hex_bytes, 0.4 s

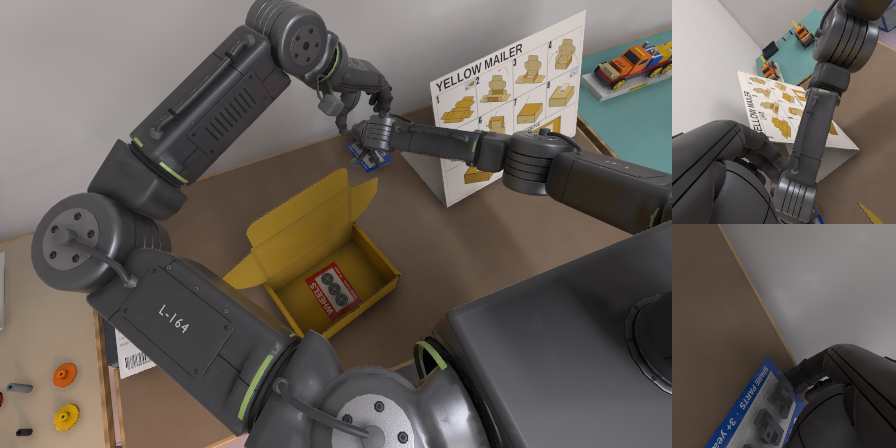R 57 779 623, 22 97 14, -52 0 85, 81, tips 12 -14 102, 18 88 105, 3 86 105, -11 85 102, -24 84 88. L 29 445 414, 1 100 -1, -84 1 -54, 56, tips 13 -5 104, 18 -73 105, 3 -74 105, -11 -74 102, -23 -76 91. Base. Camera 793, -2 89 46, 100 3 0

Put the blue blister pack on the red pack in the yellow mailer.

8008008008008008001C780289482C7FE7AD81F8008018058037DA8048007EE8078008008008008008004FC800800800800800800800800800800800800800800800800800800
